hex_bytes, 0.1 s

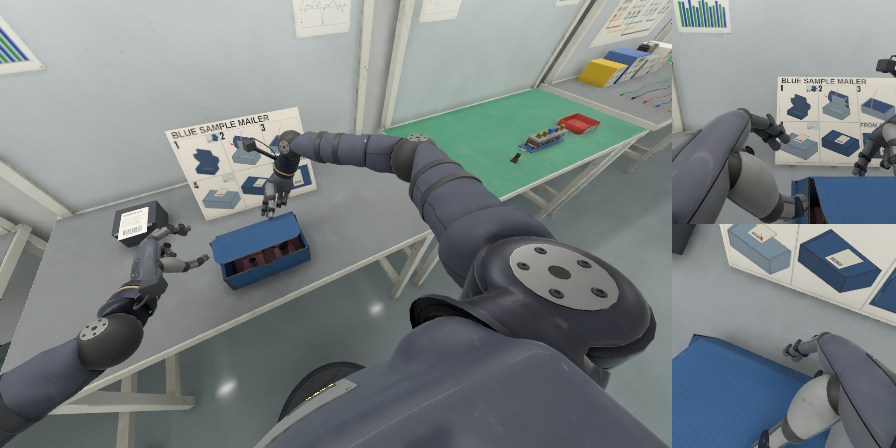R -205 513 448, -18 66 -73, -41 63 66, 96, tips 16 -14 122, 24 105 125, 7 106 125, -10 40 66, -21 39 60. L -327 428 284, 29 63 72, 63 45 -64, 62, tips 15 -8 124, 24 -85 125, 6 -84 125, -10 -40 65, -21 -39 59. Base. Camera 1421, 0 78 63, 100 0 0

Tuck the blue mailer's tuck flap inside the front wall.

8008008008008008000008008008008008008008008008008008008008008008008AE7CF80F7C67B98935E4800800800800800800800800800800800800800800800800800800
